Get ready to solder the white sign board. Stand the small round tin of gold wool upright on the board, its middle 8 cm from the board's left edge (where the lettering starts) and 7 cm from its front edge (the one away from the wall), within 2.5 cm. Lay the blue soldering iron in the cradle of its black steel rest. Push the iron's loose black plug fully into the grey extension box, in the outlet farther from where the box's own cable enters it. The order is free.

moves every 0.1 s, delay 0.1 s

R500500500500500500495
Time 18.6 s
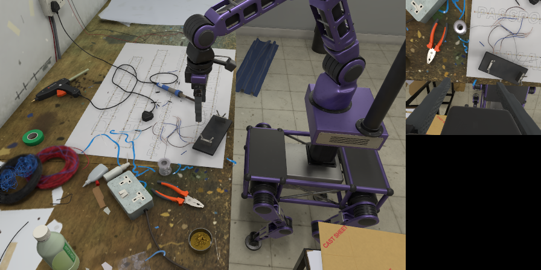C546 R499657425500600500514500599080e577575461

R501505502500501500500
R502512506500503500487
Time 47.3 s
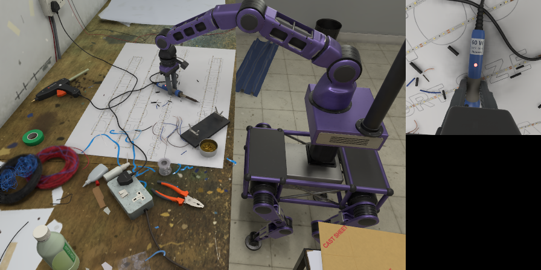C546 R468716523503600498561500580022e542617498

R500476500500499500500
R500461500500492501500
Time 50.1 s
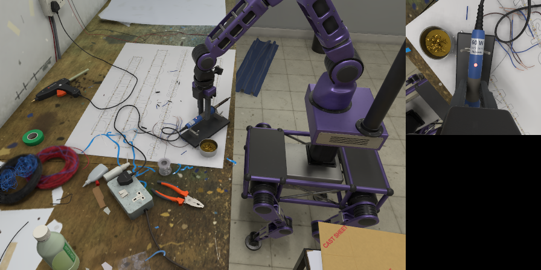C546 R502698462500600500430500571022e569579479

R500503500
R500511500
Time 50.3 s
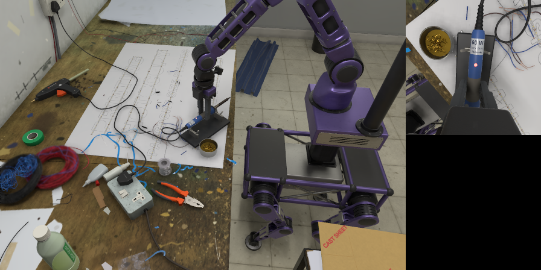C546 R502698462500600500430500571022e568579479

R500517500
R500519500
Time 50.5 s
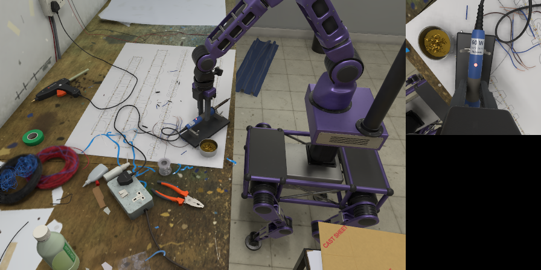C546 R502701462500600500430500571022e566581478

R500516500
R500512500
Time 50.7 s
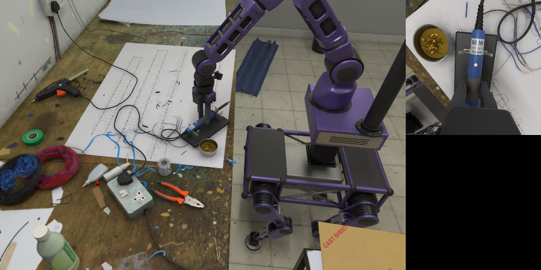C546 R502705462500600500430500571022e564582478

R500507501
R500503501
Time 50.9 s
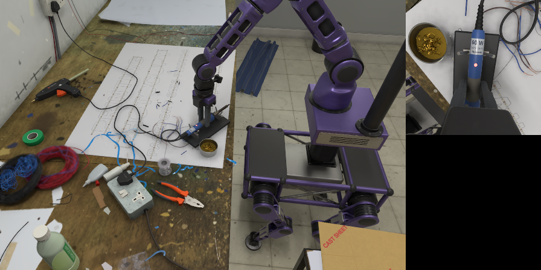C546 R502707462500600500430500571022e564583478

hold
hold
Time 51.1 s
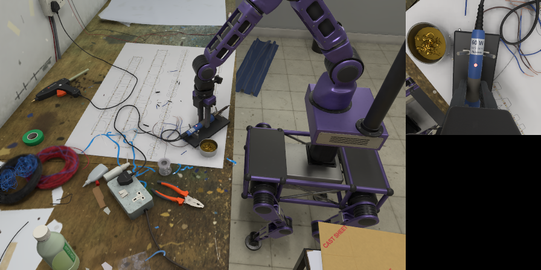C546 R502707462499600500430500571022e564583478

R500502500500500500522
hold
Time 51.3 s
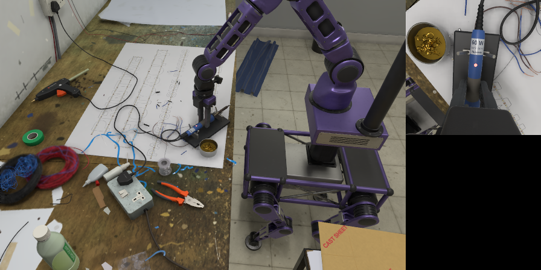C546 R502707462499600500430500571022e563583478

R500501500
hold
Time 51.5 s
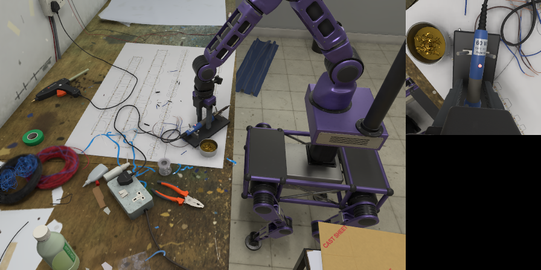C546 R502708462500600500430500571044e563583478

R500496500500500500504
R500487500
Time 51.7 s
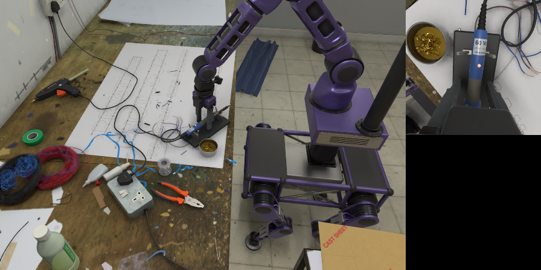C546 R502708462500600500430500571048e564583478

R500477500500500500509
R500468500
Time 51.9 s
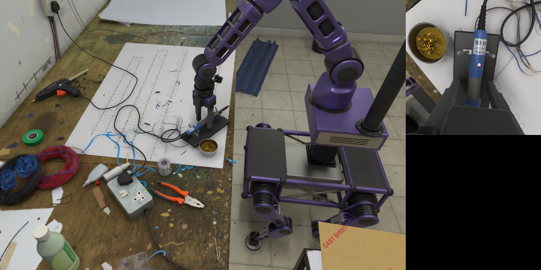C546 R502704462500600500430500571055e566581479

R500462500500500499517
R500458500
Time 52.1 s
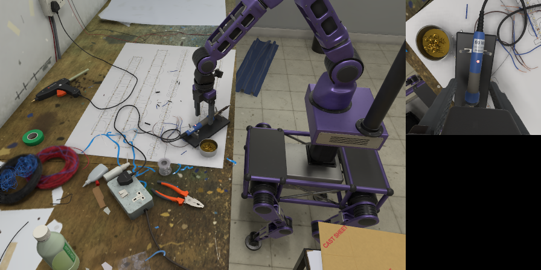C546 R502697462499600500430500571064e570578479

R500460500501500500509
R500469500
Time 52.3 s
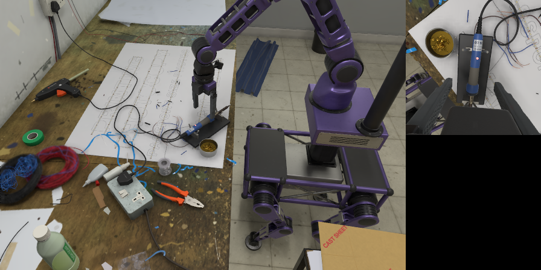C546 R502687462500600500430500571080e575575479

R501481500
R500492500
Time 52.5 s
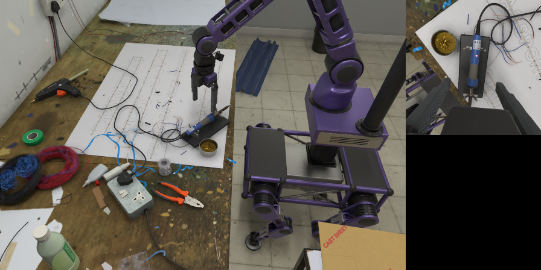C546 R502682462499600501430499571080e577573479

hold
hold
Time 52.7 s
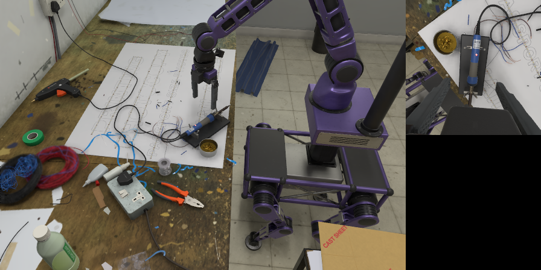C546 R502680462499600501430499571080e577573479

hold
hold
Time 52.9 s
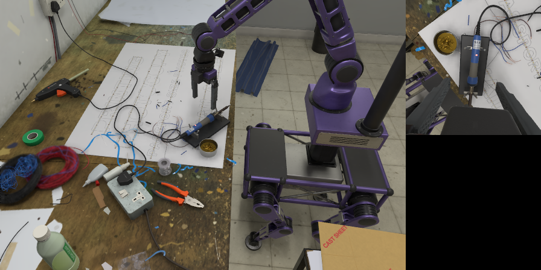C546 R502680462500600501430499571080e577573479

hold
hold
